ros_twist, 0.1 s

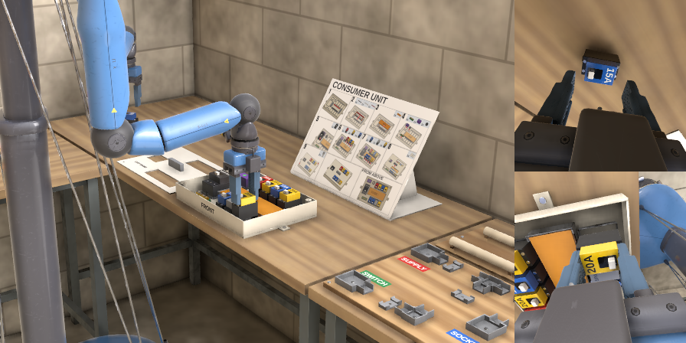R 391 -186 83, 0 0 -100, -94 -34 0, 43. L 222 706 95, 0 0 -100, 87 -49 0, 62. Base. Camera -96 -1998 850, 26 90 -35, 96 -27 0

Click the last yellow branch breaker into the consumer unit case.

right_twist: {linear: {x: 0.001, y: -0.002, z: -0.006}, angular: {x: 0.00, y: 0.00, z: 0.00}}
right_gripper: {position: 0.033}
left_twist: {linear: {x: 0.000, y: 0.000, z: 0.000}, angular: {x: 0.00, y: 0.00, z: 0.00}}
left_gripper: {position: 0.062}
cmd_vel: {linear: {x: 0.000, y: 0.000}, angular: {z: 0.00}}
